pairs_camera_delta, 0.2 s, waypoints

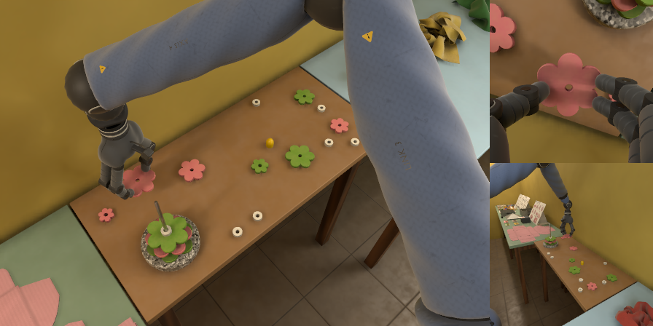R -269 33 960, 0 57 82, -52 70 -49, 54, tips 0 -38 176, 15 38 178, -15 38 178. Base. Camera 893, 0 -58 -82

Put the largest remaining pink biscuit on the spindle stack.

position x=+10 y=-21 z=-47 rotation rx=-0.1 ry=+2.8 rz=+3.1 grip=-14 thumb thumb_x=+0 thumb_y=+10 thumb_z=-2 index index_x=+0 index_y=-8 index_z=-1 middle middle_x=+0 middle_y=-8 middle_z=-1 | base forward=+0 left=+0 turn_left=+0.0
